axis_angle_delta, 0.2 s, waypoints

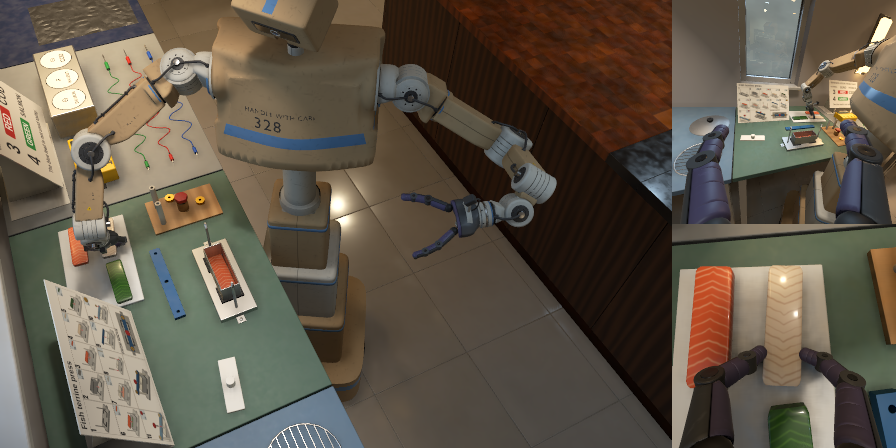R 174 -564 24, -43 -18 -88, -37 93 -1, 36, tips 0 -28 145, 0 25 144. L 348 303 448, 17 -98 -14, -96 -20 19, 126, tips 0 75 146, 0 -74 147. Base. Camera 1225 161 1528, -62 -2 -78, -7 100 3

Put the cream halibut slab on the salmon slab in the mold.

right position: 0.0 0.0 1.5; rotation: 0.99 0.09 0.09 0.6; gripper: 2.1; thumb: 0.0 2.8 -1.0; index: 0.0 -3.7 -1.6
left position: 0.0 -0.1 0.0; rotation: 0.64 -0.76 0.12 0.1
base: 0.0 0.0 0.0
